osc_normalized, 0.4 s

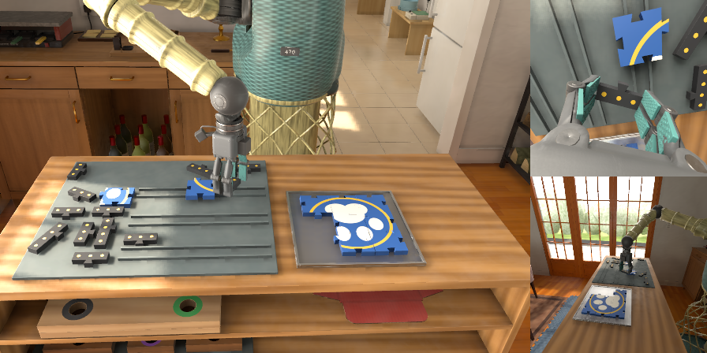R 689 -146 80, 0 0 -100, -93 37 0, 69. Base. Camera 1681 -41 725, -85 -2 -53, -3 100 2

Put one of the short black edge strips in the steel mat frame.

[0.300, 0.490, -0.002, 0.002, 0.006, -0.397, -0.08, 0.000, 0.000, 0.000]
